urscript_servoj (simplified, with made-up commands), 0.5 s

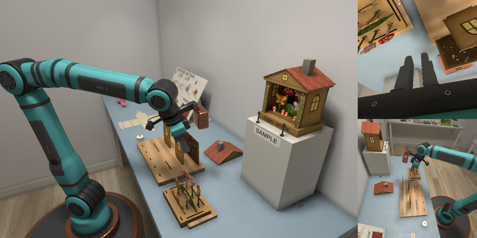R joints 46 -17 116 10 65 -31, 419 -324 146, 29 -9 -95, 31 95 1, 15. Camera 65 -889 587, 46 78 -44, 85 -52 -3
servoj([0.8065, -0.2927, 2.0242, 0.1676, 1.1391, -0.5450])
rq_move(220)

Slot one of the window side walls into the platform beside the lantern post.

servoj([0.6623, -0.3308, 2.0473, -0.0259, 1.1062, 0.0963])
